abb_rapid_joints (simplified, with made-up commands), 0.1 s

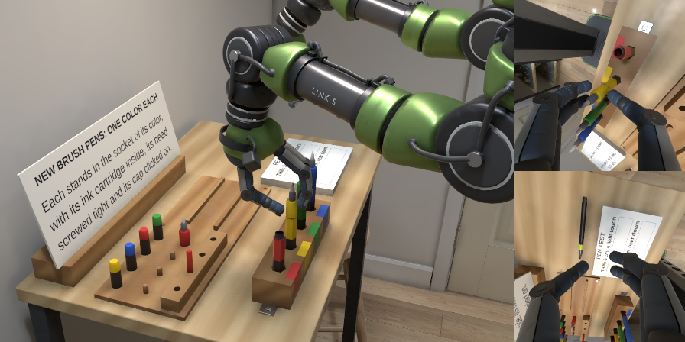R joints 19 2 99 23 -68 144, 525 -333 138, 0 1 -100, -97 -25 0, 30, tips 0 -24 145, 12 23 147, -12 23 146. L joints -26 4 95 -7 -90 -141, 400 30 119, -48 -11 -87, 85 20 -49, 22, tips 0 20 145, 12 -19 146, -12 -19 146. Torso joints 822. Base. Camera 194 777 585, 29 -83 -47, -94 -33 1
T_ROB_R: MoveAbsJ [19.1,2.4,98.8,22.9,-68.0,144.1], v10, fine, tool0;
T_ROB_R: g_MoveTo 30.0;
T_ROB_R: Set_thumb [0.0,-24.3,145.3];
T_ROB_R: Set_index [11.5,22.8,146.9];
T_ROB_R: Set_middle [-11.5,22.9,146.3];
T_ROB_L: MoveAbsJ [-26.1,3.6,95.1,-6.8,-90.4,-140.9], v10, fine, tool0;
T_ROB_L: g_MoveTo 22.4;
T_ROB_L: Set_thumb [0.0,20.3,144.8];
T_ROB_L: Set_index [11.5,-19.1,146.0];
T_ROB_L: Set_middle [-11.5,-19.2,146.4];
Set_torso [822.4];
Set_base [0.0,0.0,0.0];

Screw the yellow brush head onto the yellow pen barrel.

T_ROB_R: MoveAbsJ [19.1,2.4,98.9,22.9,-68.0,144.1], v10, fine, tool0;
T_ROB_R: g_MoveTo 30.3;
T_ROB_R: Set_index [11.5,23.4,146.8];
T_ROB_R: Set_middle [-11.5,23.0,146.2];
T_ROB_L: MoveAbsJ [-23.6,-0.3,99.6,-10.1,-95.7,-109.8], v200, fine, tool0;
T_ROB_L: g_MoveTo 24.7;
T_ROB_L: Set_thumb [0.0,20.9,144.9];
T_ROB_L: Set_index [11.5,-20.1,146.0];
T_ROB_L: Set_middle [-11.5,-20.0,146.5];
Set_base [0.2,0.1,0.0];
